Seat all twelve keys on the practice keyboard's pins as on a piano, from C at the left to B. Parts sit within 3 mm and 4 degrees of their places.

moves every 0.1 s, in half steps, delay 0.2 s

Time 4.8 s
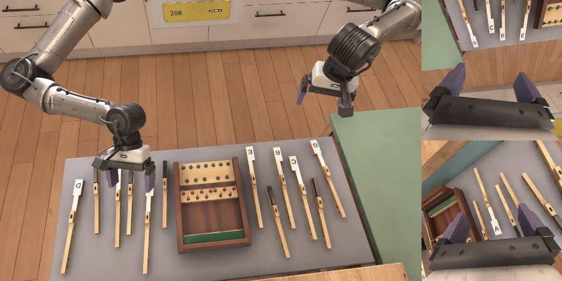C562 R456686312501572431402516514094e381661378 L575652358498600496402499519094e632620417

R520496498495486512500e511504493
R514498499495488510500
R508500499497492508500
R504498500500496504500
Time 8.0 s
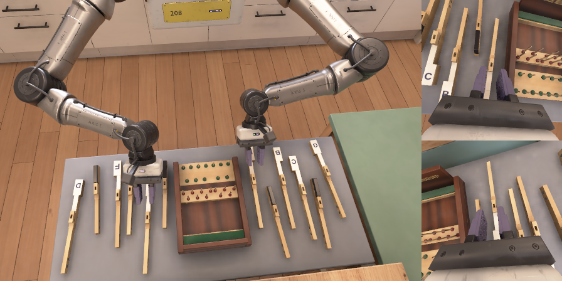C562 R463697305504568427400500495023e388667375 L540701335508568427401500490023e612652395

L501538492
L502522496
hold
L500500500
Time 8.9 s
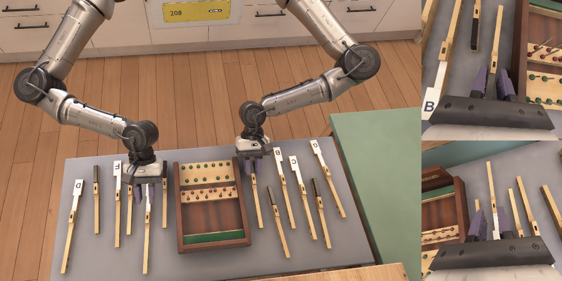C562 R463697306504568427400500495023e388667375 L540711333508568427401500490023e610657395

hold
R500502500 L500496500
R498514498 L500474500
R496526498 L500448498
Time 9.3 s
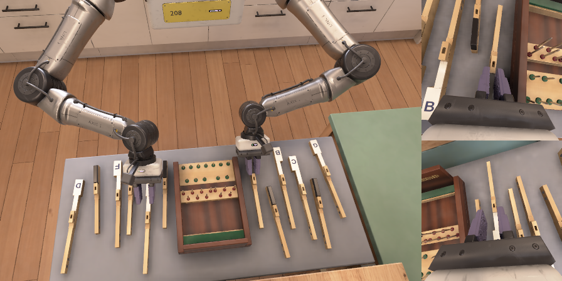C562 R463697306504568427400500495023e388667375 L540711333508568427401500490012e610657395

R496524498 L498430496
R498518500 L493424491
R498510500 L470438476500498500500
R500506500 L443460463
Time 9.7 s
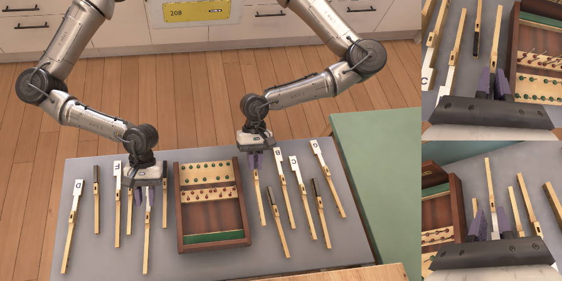C562 R462701305504568427400500495023e388668376 L540699333508568427401500490012e612652394

L415478463500498500500
L402490472e412498445
L405498483
L419500486
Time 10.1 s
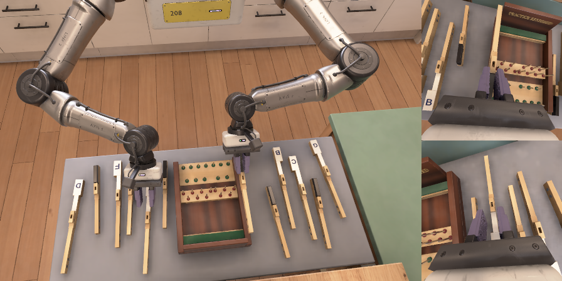C562 R462703305503568427400500495023e388669376 L526692326509569428401500488012e602648386

L447506490
L472510494
L490512497
L498508500
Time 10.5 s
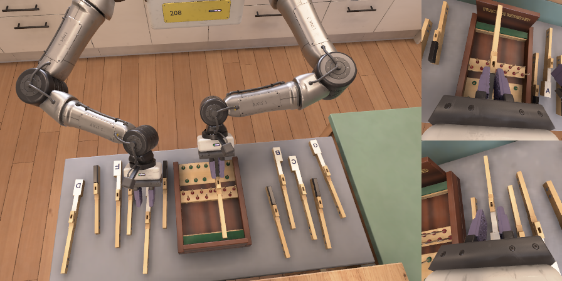C562 R462703305503568427400500495023e388669376 L511692323509568428401500488012e586649378

L500504500
hold
hold
hold
R500504498 L500504500
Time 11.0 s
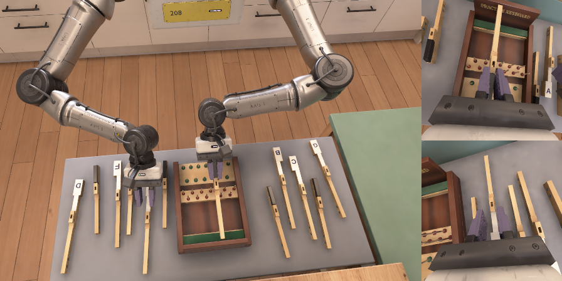C562 R462703305504568427400500495023e388669376 L510694322509568428401500488012e584650378

R500508498 L500506502500502502500
R500512498 L500508502
R500510498 L502510500
R500510498 L500512500
R500510498 L500512500
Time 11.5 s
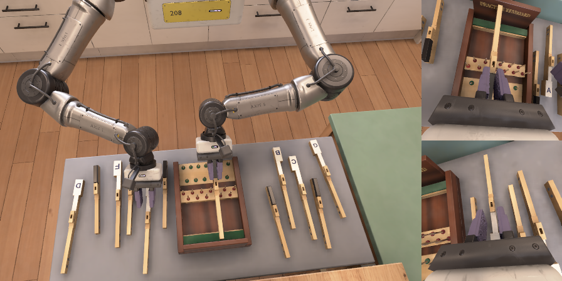C562 R462704305504568427400500495023e388669377 L510695323507568427401499489012e585651378

R500510498 L500512500
R500510498 L500512500
R500510498 L500512500
R500510498 L500510500
